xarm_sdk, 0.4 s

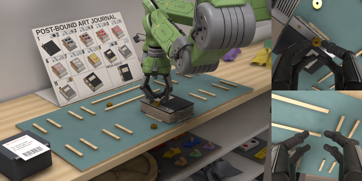R 560 -108 85, 0 0 -100, 27 -96 0, 32, tips 18 -24 147, 18 24 146, -18 24 146, -18 -24 147. L 407 31 71, 0 0 -100, 78 62 0, 19, tips 18 17 147, 18 -18 147, -18 -8 143, -18 8 143. Base. Camera -496 939 626, 69 -62 -38, -67 -74 -2
right.set_servo_cartesian([559.8, -107.8, 84.8, -179.9, -0.1, 15.7])
right.set_gripper_position(215)
right.move_thumb(18.5, -23.9, 146.6)
right.move_index(18.4, 24.0, 146.3)
right.move_middle(-18.4, 23.8, 146.4)
right.move_ring(-18.4, -23.6, 146.7)
left.set_servo_cartesian([407.3, 31.0, 71.5, 180.0, 0.1, 128.5])
left.set_gripper_position(130)
left.move_thumb(18.4, 16.8, 146.7)
left.move_index(18.4, -18.5, 147.2)
left.move_middle(-18.4, -7.7, 143.3)
left.move_ring(-18.4, 8.1, 143.3)
base.move(0.0, 0.0, 0.0)

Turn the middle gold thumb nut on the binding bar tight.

right.set_servo_cartesian([559.7, -107.6, 84.8, -179.9, -0.1, 15.7])
right.set_gripper_position(213)
right.move_thumb(18.5, -24.0, 146.5)
right.move_index(18.4, 24.1, 146.2)
right.move_middle(-18.4, 23.9, 146.4)
right.move_ring(-18.4, -23.7, 146.6)
left.set_servo_cartesian([413.4, 46.0, 75.3, 180.1, 0.1, 182.6])
left.set_gripper_position(188)
left.move_thumb(18.4, 21.6, 146.7)
left.move_index(18.4, -22.4, 147.1)
left.move_middle(-18.4, -18.6, 145.5)
left.move_ring(-18.4, 19.0, 145.5)
base.move(0.0, -0.2, 0.0)
